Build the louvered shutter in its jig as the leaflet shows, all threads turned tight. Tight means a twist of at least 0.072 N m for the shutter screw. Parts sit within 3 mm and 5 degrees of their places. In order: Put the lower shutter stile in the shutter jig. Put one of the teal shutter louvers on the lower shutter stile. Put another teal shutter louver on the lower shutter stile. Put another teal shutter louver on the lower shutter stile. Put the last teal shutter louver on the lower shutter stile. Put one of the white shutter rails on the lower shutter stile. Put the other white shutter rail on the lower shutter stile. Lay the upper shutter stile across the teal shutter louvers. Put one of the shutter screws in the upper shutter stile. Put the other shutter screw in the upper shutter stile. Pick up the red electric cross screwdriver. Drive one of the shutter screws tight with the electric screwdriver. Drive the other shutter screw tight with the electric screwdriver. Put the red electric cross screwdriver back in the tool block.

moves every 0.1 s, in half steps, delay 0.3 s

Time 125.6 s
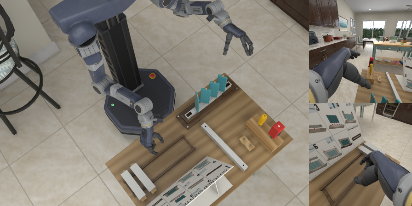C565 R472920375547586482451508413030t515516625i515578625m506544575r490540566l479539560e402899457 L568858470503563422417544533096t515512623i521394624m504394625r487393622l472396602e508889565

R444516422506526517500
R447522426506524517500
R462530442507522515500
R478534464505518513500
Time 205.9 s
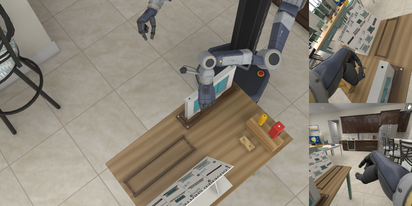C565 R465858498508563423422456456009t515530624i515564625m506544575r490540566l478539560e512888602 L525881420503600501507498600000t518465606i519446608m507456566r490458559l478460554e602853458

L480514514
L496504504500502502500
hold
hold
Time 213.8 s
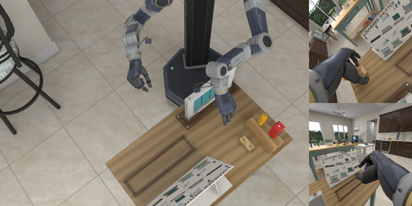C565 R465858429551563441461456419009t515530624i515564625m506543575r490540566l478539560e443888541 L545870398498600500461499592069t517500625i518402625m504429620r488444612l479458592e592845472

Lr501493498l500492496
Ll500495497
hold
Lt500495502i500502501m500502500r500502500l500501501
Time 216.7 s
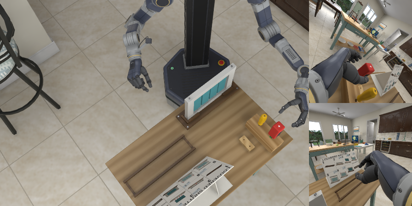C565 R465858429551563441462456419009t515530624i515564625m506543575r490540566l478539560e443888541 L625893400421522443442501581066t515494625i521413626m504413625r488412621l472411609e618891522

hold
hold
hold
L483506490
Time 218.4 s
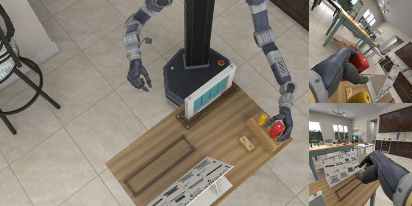C565 R465858429551563441462456419009t515530624i515564625m506543575r490540566l478539560e443888541 L608901386421512440440500580066t515494625i521413626m504413625r488412621l472411609e611889513

hold
hold
hold
Lt500497500i500502500m500504500r500505500l500505500
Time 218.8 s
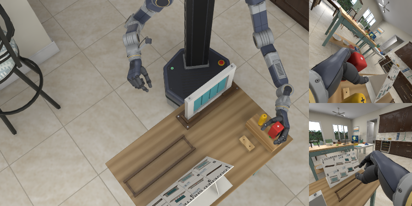C565 R465858429551563441462456419009t515530624i515564625m506543575r490540566l478539560e443888541 L604901384421512440440500580066t515494625i521413626m504413625r488412621l472411609e610889510

Lt500496500i500503500m500505500l500506500
L500498502i500503500m500505500r500505500l500505500
Lt500496500i500504500m500505500r500505500l500505500
Lt500496500i500504500m500505500r500505500l500505500
Li500504500m500505500r500505500l500505500
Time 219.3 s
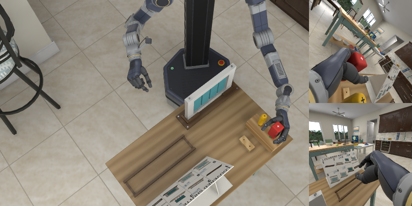C565 R465858429551563441462456419009t515530624i515564625m506543575r490540566l478539560e443888541 L604901384421512440440500580061t515491625i521415626m504416625r488417621l472416609e610889510

Lt500496500i500504500m500505500r500505500l500505500
Lt500496500i500505500m500505500r500505500l500505500
Lt500496500i500505500m500505500r500505500l500505500
Lt500495500i500506500m500505500r500505500l500505500
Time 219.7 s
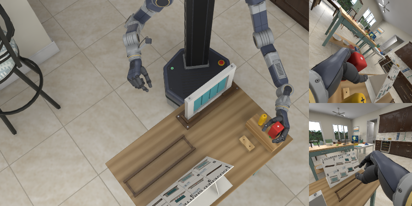C565 R465858429551563441462456419009t515530624i515564625m506543575r490540566l478539560e443888541 L604901384421512440440500580051t515487625i521420626m504422625r488422621l472422609e610889510

Lt500495500i500506500m500505500r500504500l500505500
Lt500495500i500506500m500505500r500504500l500505500
Lt500495500i500507500m500505500r500504500l501500500
Lt500500499i500507500m500505500r500504500
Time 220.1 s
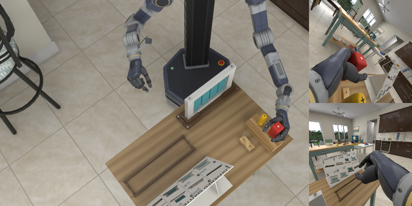C565 R465858429551563441462456419009t515530624i515564625m506544575r490540566l478539560e443888541 L604901384421512440440500580040t515482625i521426626m504429625r488429621l472428609e610889510

Lt500501500i500507500m500505500r500504500
Li500507500m500505500r500504500
Li500507500m500505500r500504500
Li500507500m500505500r500504500
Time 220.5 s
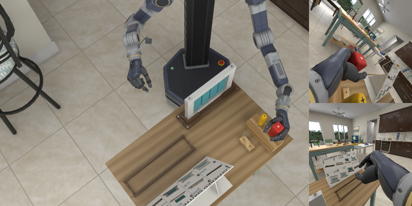C565 R465858429551563441462456419009t515530624i515564625m506544575r490540566l478539560e443888541 L604901384421512440440500580029t515479624i521435626m504435625r488434621l473429609e609889510

Li500502500m500506500r500504500
Li500501499m500506500r500504500
Lm500506500r500504500
Lt500496499i500503499r500505500
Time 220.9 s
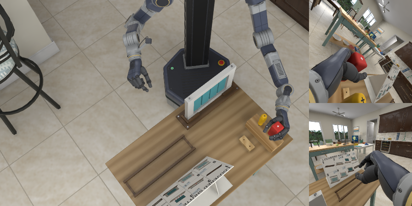C565 R465858429551563441462456419009t515530624i515564625m506544575r490540566l478539560e443888541 L604901384421512440440500580024t515480625i521441626m504441626r488439621l473429609e610889510

Lt501485497i500508498m500502498r500508500
Lt502474493i499514495m501503497l500501500
Lt503470490i499518493m501505496
Lt502477492i499517492r501507497l500502500
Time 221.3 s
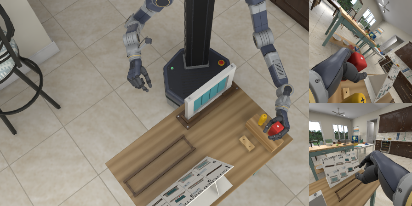C565 R465858429551563441462456419009t515530624i515564625m506544575r490540566l478539560e443888541 L604901384421512440440500580018t515478624i521442626m504448626r488444622l473429609e610889510

Lt501481494r501508496l500502500
Li498515493l501503500
Li498513495r501506497
hold
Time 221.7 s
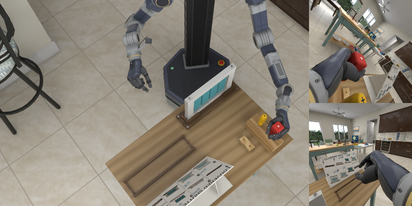C565 R465858429551563441462456419009t515530624i515564625m506544575r490540566l478539560e443888541 L604901384421512440440500580003t516467622i521447624m505452621r487447622l472430609e609889510

hold
Rt500498501i500502501
Rt500490502i500512502m499501511r500500503l501500501 Lt502480493r501504498l501502500
Rt500476502i499526502m498509531r499501525l502497513
Rt501468500i502531500m497538547r497526550l499509538
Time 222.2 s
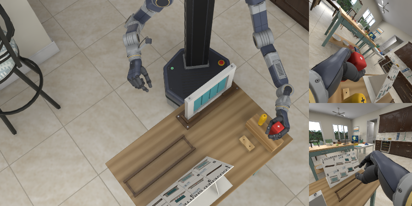C565 R465858429551563441462456419009t515530624i515564625m506543575r490540566l478539560e443888541 L604901384421512440440501580004t515468622i519446624m505453621r488448621l473432609e609889510

Rt501470497i503527497m497559537r495552551l493540546
Rt500480496i506517496m500552518r498563528l491566527
hold
Rm501510500r502519498l499528494 Lt501481494r500503499
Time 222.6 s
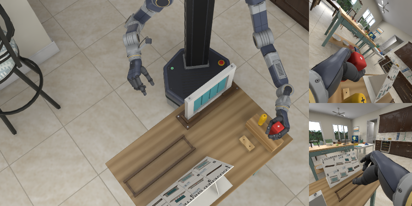C565 R465858429551563441462456419062t515503626i516594627m504564617r489550606l479540588e443888541 L604901384421512440440501580003t515468622i519446624m505453621r488449620l473432609e609889510

Rt500498500i501504499m500503500r501507499l501508496
Rl501503498
Rl500502499
hold
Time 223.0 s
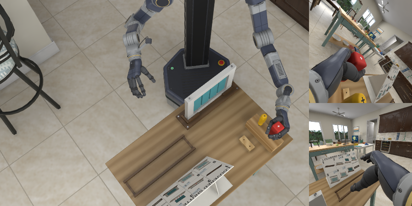C565 R465858429551563441462456419096t515488623i521602625m504606626r487605622l471602603e443888541 L604901384421512440440501580003t515468622i519446624m505453621r488448620l473432609e609889510

R500500502502496498500t500511502i500493501m500493500r500493500l500493503 L500488502
R502502498508484497500t500512502i500488501m500488500r500488500l500491505 L500462502
R505506494513474495500t500512501i500489501r500489500 L500434502
R509510493513470493500t500510500i500493499m500489500r500489500l500494503 L500422502e531492507
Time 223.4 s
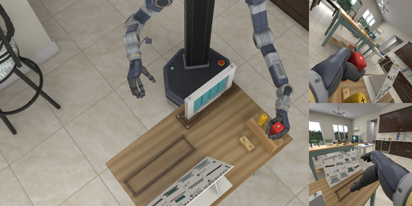C565 R465858429551563442462456419096t515488623i521605624m504606626r488607622l472604603e443888541 L604901384421512440440501580003t515468622i519446624m505453621r487448620l473432609e609889510

R515516493513470493500t500509500i500493499m500489500r500489500l500489502 L494420503e534490503
R521522490513470493500t500510500i500491500m500488500r500489500 L481422508500502500500e528490503
R523526488513470493500t500510500i500490500m500489500r500489500 L461430512500504500500t500481494r501504498l500502499e518494504
R525528489513470493500i500496500m500495500r500495500l500496500 L434444519500506500500e505502507
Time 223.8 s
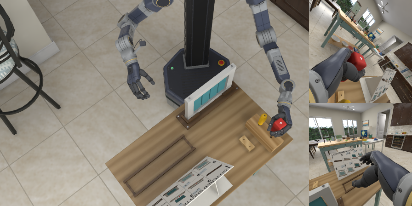C565 R467860428564565459477465409073t515504625i521591626m504592626r488592622l472592608e434882538 L604888384421512440440501580003t515468622i519446624m505453621r487448620l472432609e613888512

R527532489515470493500t500502500i500496500m500496500r500496500 L413454527500506500500e493508511
R529536489515470493500t500497500i500500499m500499500 L404458532498504500500e481512512
R533540489513470493500t500504499i500496499m500497499 L404460536498504500500
R537542488513470493500t500501500i500498500m500499500 L408462539500506500500
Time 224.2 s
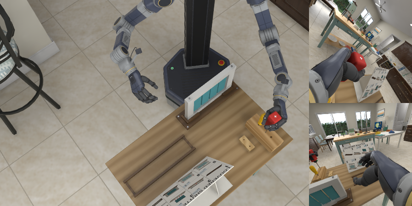C565 R473866426574565482498476403052t515514625i521582626m504580626r488581622l472582609e430877530 L592875387419512443443501582003t514468622i519446624m505453621r488449620l472434608e617888514

R539544488513470493500t500505499i500497500m500498499 L410460539500506500500
R541548488513470493500t499500500i500500501m500501500 L410458539500504500500
R544554486513470493500t499500500 L411458541500504500500
R548558487513470493500t500499500e521486434 L411456541500504500500
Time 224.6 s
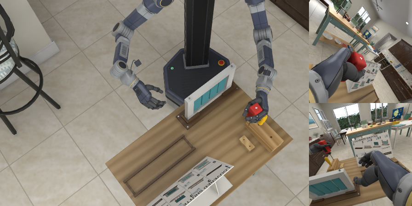C565 R481875424579561507520486403048t515515625i521579625m504578625r488579622l472581609e430875520 L571866395417512446446502584003t514468622i519446624m505453621r488449620l472434608e610891516

R554562487513470493500 L412454539500504498500
R558566486513470495500i500500499 L412452539500504498500r500502499l501502500
R558562488513472495500 L414452539500504500500
R551552495511474495500 L414450539500504500500
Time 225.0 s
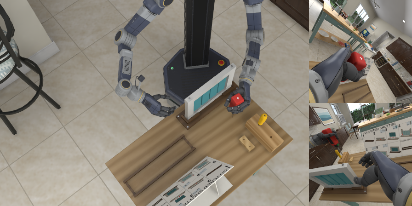C565 R491888421577555532542494409048t515516624i521579626m504578625r488579622l472581609e434873507 L551857403415512448448502585003t514468622i519446624m505453621r488449620l472434608e601894517

R538536502508480497500 L412450539500504498500
R520516504 L412450537e466482460
R506502503500498500500 L410452537502502498500e462478458
L408454537e456474459
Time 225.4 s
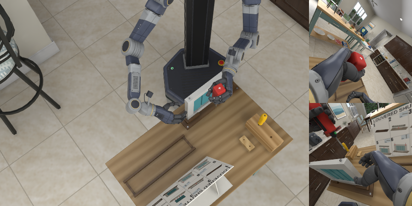C565 R502900420571548552560499420048t515516624i521579625m504579625r488579622l472581609e444870491 L531847411414512450450502587003t514468622i519446624m505453621r487449620l472434609e593893513

L412464531500504498500e455474465
L429484523t500482495i501513495e464482478
L452496515502502500500e477490490
L479500510
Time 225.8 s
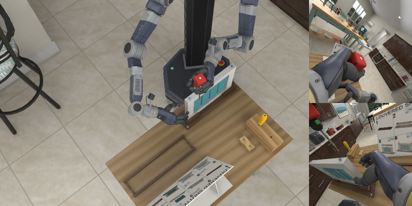C565 R503901420569547554562500421048t515516624i521579625m504579625r488579622l472581609e447869488 L511837419413513452451501587003t514468622i519446624m505453621r487449620l472434609e584888504

hold
Li500512496
R502498504
hold
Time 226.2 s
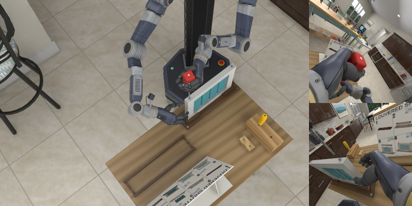C565 R503902420569547554562500421048t515516624i521579625m504579625r488579622l472581609e447869488 L502837421413513453452501588004t514469622i520446624m505453621r487449620l472434609e578886502

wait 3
R504498504
L502496504
hold
hold
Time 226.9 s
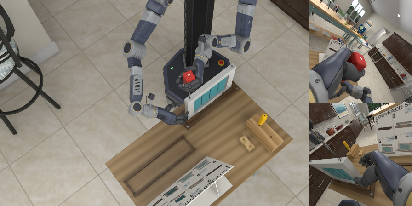C565 R503902420569547554562500421048t515516624i521579625m504579625r488579622l472581609e447869488 L502837421413513453453501588005t514469622i521446624m505453621r487449620l472434609e578886502

hold
R515504512 L506500505500498500500
R526510521 L510502505498494502500t501481494r501501500
R526514523 L510504505498494504500
R524512521500500500500 L510502505500494504500
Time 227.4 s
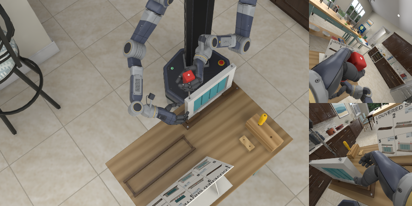C565 R503902420569547554562500421048t515516624i521579625m504579625r488579622l472581609e447869488 L502837421413513453453501588005t514469622i521446624m505453621r487449620l472434609e578886502

R524512521e499510510 L508502503500496502500
R522512518 Lt501482495r500503499
R513506511
hold
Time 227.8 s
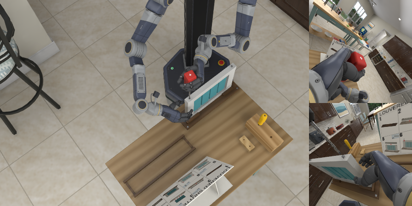C565 R509905424569547555562500421048t515516624i521579625m504579625r488579622l472581609e447873492 L503838421415510449449500586004t515468622i521446624m505453621r488448620l473434609e578888504

hold
Rt500504500i500496500m500496500r500495500l500496500
Rt500512500i500488500m500488500r500488500l500488500
Rm500488500r500488500l500488500
Rt500511500i500489500m500488500r500487500l500488500
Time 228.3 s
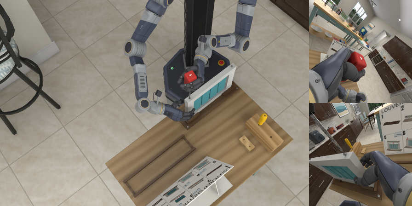C565 R511906426569547554562500421048t515516624i521579625m504578625r488579622l472581609e447875494 L503838421415510449449500586005t515469622i521446624m505453621r488448620l473434609e578888504

Rt500509500i500493500m500495500r500494500l500495500
Rt500503500i500496500m500495500r500495500l501495500
Rt500500499i500501500m500499499r500498499l501495500
Rt501513496i500494498m500496498r500496499
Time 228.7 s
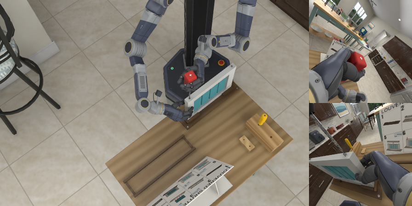C565 R511906426569547554562500421022t515528624i521565625m504565626r488565622l472567609e447875494 L503838421415510449449500586005t515469622i521446624m505453621r488448620l473434609e578888504

Rt503526491i500488496m500494497r500495498l500498500
Rt504533486i499484494m500491497
Rr501494498
R502500502i499483494m501490496l500499500
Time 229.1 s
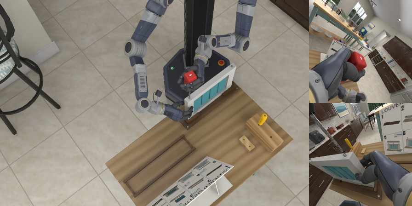C565 R511906426569547555562500421020t515529624i521564625m504564625r487563622l473561609e447875494 L503838421415510449449500586005t515469622i521446624m505453621r488448620l473434609e578888504

R502504502t503531487
R502504504
R502504504
hold
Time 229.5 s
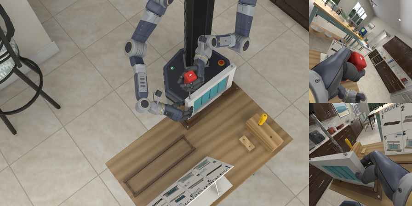C565 R511906426570547554562499421018t515531624i520564625m504564625r488563622l473561609e447875494 L503838421415510449449500586005t515469622i521446624m505453621r488448620l473434609e578888504

hold
Rt502530488r500495498 L502500500
L500502500500498498500
L502504500
L502502502
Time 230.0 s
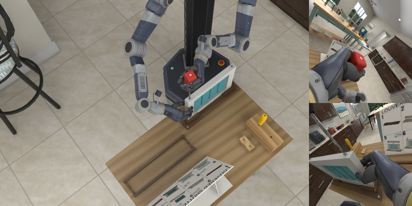C565 R511907426570547554562499421018t516531624i520564625m505564625r488563622l473560609e447875493 L503838421415510449449500586005t515469622i521446624m505453621r488448620l473434609e578888504

L502504502
L502504502
L502504502
L504502502
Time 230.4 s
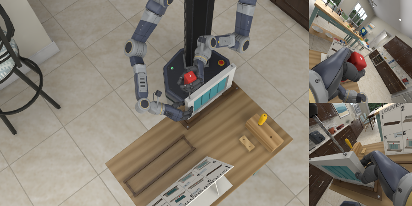C565 R511907426570547554562499421018t516530624i520564625m505564625r488563622l473560609e447875493 L503839421415511448448501585005t515469622i521446624m505453621r488448620l473434609e578888505

hold
hold
hold
L502504502
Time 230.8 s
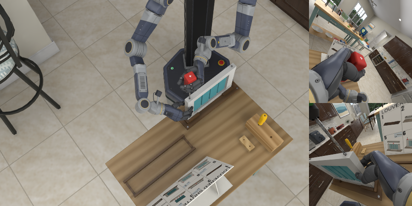C565 R511907426570547554562499421018t516530624i520564625m505564625r488563622l473560609e447875493 L503840421415511448448501585005t515469622i521446624m505453621r488448620l473434609e578889505

L502510502
hold
Rt501529488i500484495m500490497
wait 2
L502510500
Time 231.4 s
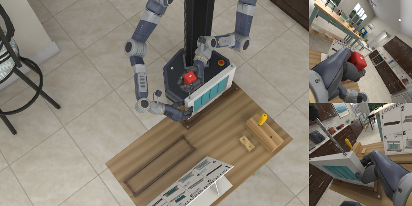C565 R511907426570547554562499421018t516530624i520563625m505564625r488563622l473560609e447875493 L503840421415511448448501585005t516469622i521446624m505453621r488449620l473434609e578889506

Rt501527490i499485495m500491497
Rr500496499
Rt501526490i499486495
hold
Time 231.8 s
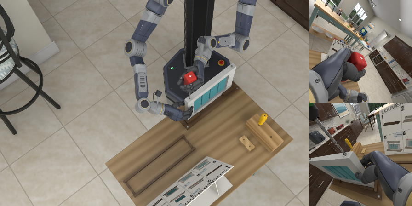C565 R511907426570547554562499421018t516530624i521563625m505563625r488563622l473560609e447875493 L503840421415511448448501585005t516469622i521446624m505453621r488449620l473434609e578889506

Rt500525491m500492497
hold
L502510500
hold
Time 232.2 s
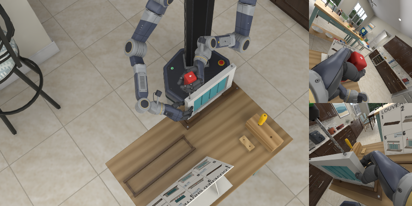C565 R511907426570547554562499421018t515530624i521563625m504563625r487563622l473560609e447875493 L503840421415511448448501585005t516469622i521446624m505453621r488449620l473434609e578889506

hold
Rt501526490
hold
hold
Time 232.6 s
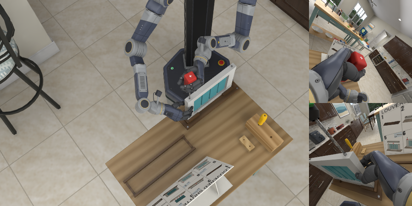C565 R511907426570547554562499421019t515530624i521563625m504563625r487563622l473560609e447875493 L503840421415511448448501585005t516469622i521445624m505453621r488449620l473434609e578889506

Rt501528489i499485495m500491496r501495499
L502510500t499483495i500512495l501502500
hold
hold
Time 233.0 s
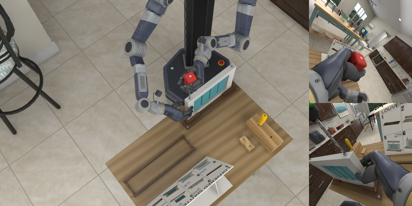C565 R511907426570547554562499421018t515530624i521563625m504563625r487563622l473560609e447875493 L503841421415511448448501585005t516469622i521445624m505453621r488449620l473434609e578889506

Rr500495498 Li498509497
hold
hold
Li499511496
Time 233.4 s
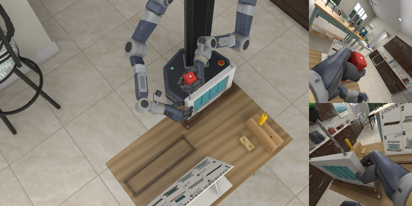C565 R511906426570547554562499421018t515530624i521563625m504563625r488563622l473560609e447875493 L503841421415511448448501585004t516469622i522447624m505453621r488449620l474434609e578889506

hold
L502510502
hold
hold
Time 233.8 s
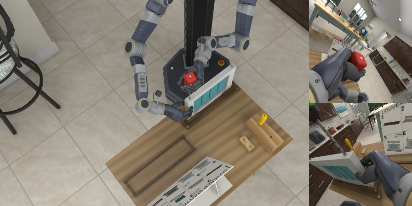C565 R511906426570547554562499421018t515530624i521563625m504563625r487563622l473560609e447875493 L503841421415511448448501585004t516469622i521445624m505453621r488449620l473434609e578889506

hold
hold
hold
hold
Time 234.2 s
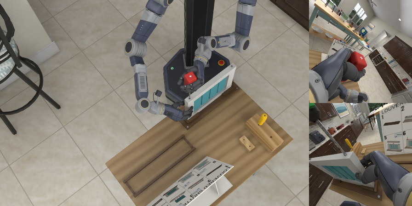C565 R511906426570547554562499421018t515530624i521563625m504563625r487563622l473560609e447875493 L503841421415511448448501585004t516469622i521446624m505453621r488449620l473434609e578889506

L502510500t498483495r500503499
hold
hold
Rt500528489
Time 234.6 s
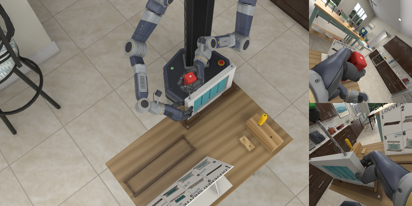C565 R511906426570547554562499421018t515530624i521563625m504563625r487563622l473560609e447875493 L503841421415511448448501585004t516469622i521446624m505453621r488449620l473434609e578889506

hold
hold
hold
L500510500
